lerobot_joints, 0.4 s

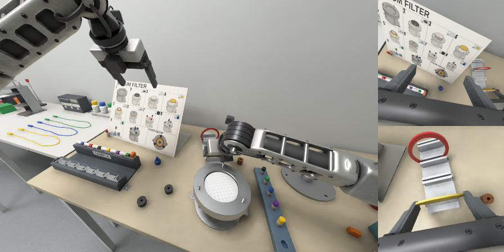R joints 78 16 -84 99 -131 77 62, 507 40 55, 53 22 -82, 38 -93 0, 89. L joints 117 62 -78 108 -96 102 -127, 461 312 315, 56 12 -82, 18 -98 -2, 97. Torso joints 310. Base. Head 19 32. Camera 125 29 406, 81 27 -52, 32 -95 0
{"right_j1.pos": 78.1, "right_j2.pos": 16.4, "right_j3.pos": -83.6, "right_j4.pos": 99.2, "right_j5.pos": -131.5, "right_j6.pos": 77.0, "right_j7.pos": 62.0, "right_grip.pos": 81, "left_j1.pos": 117.2, "left_j2.pos": 62.2, "left_j3.pos": -77.7, "left_j4.pos": 108.3, "left_j5.pos": -96.2, "left_j6.pos": 101.9, "left_j7.pos": -127.4, "left_grip.pos": 88, "t1.pos": 309.9, "forward.pos": 0.0, "left.pos": 0.0, "turn_left.pos": 0.0, "pan.pos": 18.7, "tilt.pos": 31.6}

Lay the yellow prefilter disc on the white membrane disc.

{"right_j1.pos": 78.8, "right_j2.pos": 16.4, "right_j3.pos": -83.0, "right_j4.pos": 99.4, "right_j5.pos": -130.6, "right_j6.pos": 77.7, "right_j7.pos": 61.8, "right_grip.pos": 78, "left_j1.pos": 117.2, "left_j2.pos": 62.3, "left_j3.pos": -77.7, "left_j4.pos": 108.3, "left_j5.pos": -96.2, "left_j6.pos": 101.9, "left_j7.pos": -127.3, "left_grip.pos": 88, "t1.pos": 310.0, "forward.pos": -0.1, "left.pos": -0.1, "turn_left.pos": 0.0, "pan.pos": 18.7, "tilt.pos": 31.6}
